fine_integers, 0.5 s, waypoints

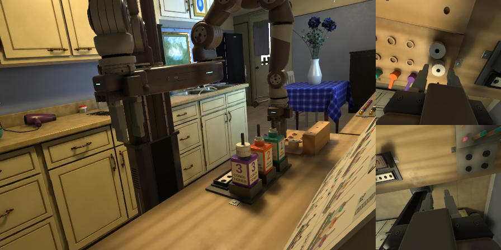R 285 -373 229, -1 1 -100, 1 -100 -1, 30. L 330 239 48, 0 1 -100, 2 -100 -1, 48. Base. Camera 715 -634 347, -69 69 -23, 72 68 -11
28482,-37335,22865,-31350,-233,116,3007,33049,23866,4830,-31359,-303,-68,4755,0,0,0

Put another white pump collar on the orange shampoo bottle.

28475,-37333,22868,-31352,-229,110,3007,33122,23859,2598,-31357,-311,-102,4756,5,-4,-3
